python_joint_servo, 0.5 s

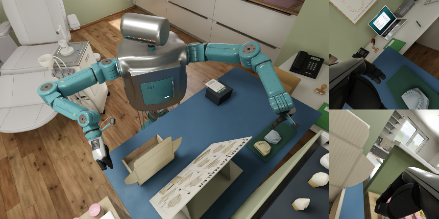R joints 102 75 -91 122 46 -50 69, 562 -301 141, 34 16 -93, 94 -6 34, 0, tips 14 39 124, 18 50 125, 6 43 73. L joints 125 41 -128 60 85 -102 120, 559 499 146, 0 -1 -100, 35 -94 1, 84, tips 15 3 125, 21 -96 126, 4 -96 126. Torso joints 258. Base. Camera 936 -109 898, -62 11 -77, 24 97 -6
right.servo_j([1.786, 1.311, -1.593, 2.128, 0.803, -0.880, 1.201])
right.gripper.move(0.000)
right.move_thumb(0.014, 0.039, 0.124)
right.move_index(0.018, 0.050, 0.125)
right.move_middle(0.006, 0.043, 0.073)
left.servo_j([2.187, 0.723, -2.235, 1.049, 1.491, -1.785, 2.089])
left.gripper.move(0.084)
left.move_thumb(0.015, 0.003, 0.125)
left.move_index(0.021, -0.096, 0.126)
left.move_middle(0.004, -0.096, 0.126)
torso.move(0.258)
base.move(0.000, 0.000, 0.000)

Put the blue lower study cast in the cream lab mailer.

right.servo_j([1.782, 1.309, -1.596, 2.124, 0.799, -0.876, 1.203])
right.move_thumb(0.014, 0.042, 0.124)
right.move_index(0.018, 0.053, 0.125)
left.servo_j([2.104, 0.695, -2.268, 0.966, 1.515, -1.717, 2.113])
left.move_middle(0.004, -0.097, 0.125)
torso.move(0.259)
